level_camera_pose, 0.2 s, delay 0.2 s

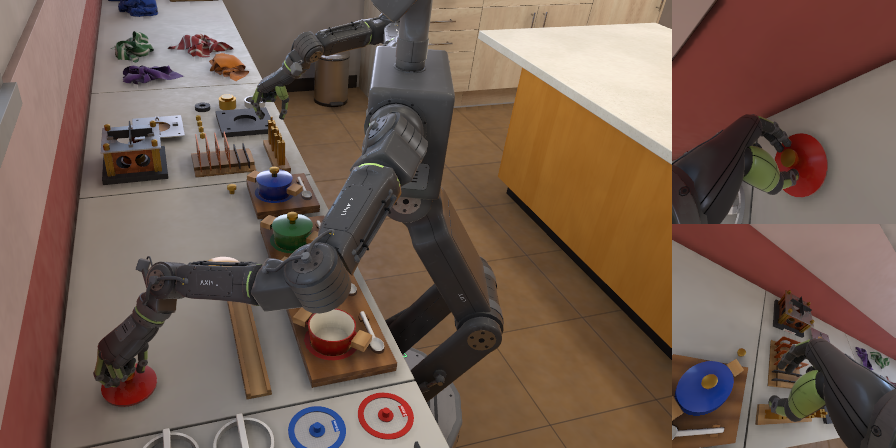R -154 707 1589, 1 100 0, -100 1 10, 42, tips 15 18 124, 23 75 125, 6 76 125, -10 40 66, -22 39 60. L -362 891 783, 1 100 1, 84 -1 55, 34, tips 15 -22 125, 24 -71 125, 6 -71 125, -10 -41 64, -22 -39 58. Base. Camera 936, 2 56 83, 100 -4 0
R462677647501600500400501510042t500500500i500500500m500500500r500500500l500500500 L410723446501600501584499555034t500500500i500500500m500500500r500500500l500500500 B500500500

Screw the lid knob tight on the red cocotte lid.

R461677647501600499400501510042i500501500m500501500 L409723446500600500520500598034i500501500r500500501l500500501
